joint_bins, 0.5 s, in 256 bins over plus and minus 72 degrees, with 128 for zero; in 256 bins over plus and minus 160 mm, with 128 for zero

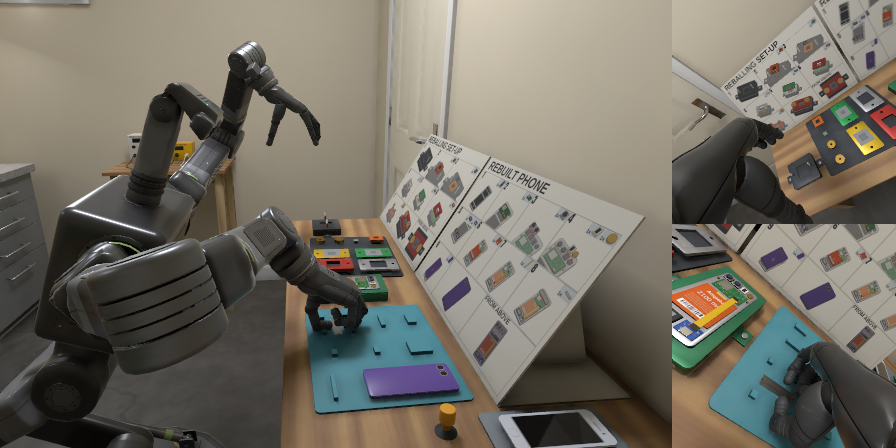R joints 148 56 -114 139 -110 73 -96, 474 -177 0, 3 0 -100, 100 4 3, 7, tips 18 31 106, 18 63 108, 7 43 74, -10 40 66, -22 39 59. L joints 160 62 -76 107 103 -111 48, 419 291 271, 0 0 -100, -100 0 0, 96, tips 15 12 123, 21 -106 124, 4 -106 125, -13 -107 122, -28 -104 102. Torso joints 74. Base. Camera 387 -841 419, 12 94 -31, 99 -13 0

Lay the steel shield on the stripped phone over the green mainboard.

128 128 128 128 128 128 128 20 128 128 128 128 128 128 128 128 128 128 128 128 128 128 128 128 128 128 128 128 128 128 255 128 128 128 128 128 128 128 128 128 128 128 128 128 128 128 128 128 128 128
